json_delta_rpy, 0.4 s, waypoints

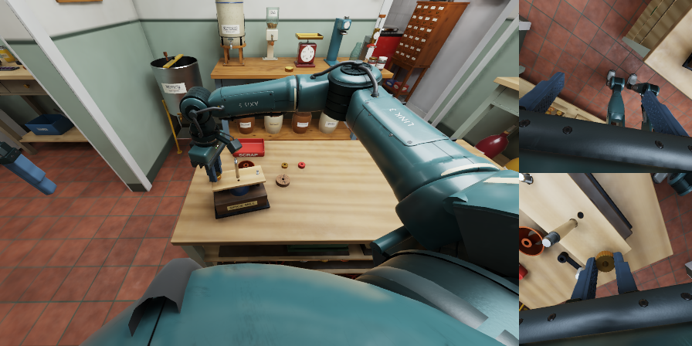R 484 -50 157, 0 0 -100, -79 62 0, 24. L 421 292 300, 0 0 -100, 0 -100 0, 110. Base. Head -23 46. Camera 104 -31 528, 64 -27 -72, -39 -92 0

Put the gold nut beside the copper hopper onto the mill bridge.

{"right": {"position": {"x": 0.2, "y": 0.4, "z": -9.6}, "rotation": {"roll": 0.0, "pitch": 0.0, "yaw": -34.8}, "grip": 0.13}, "left": {"position": {"x": -0.1, "y": 0.0, "z": 0.1}}, "head": {"pan": 0.1, "tilt": 0.0}}
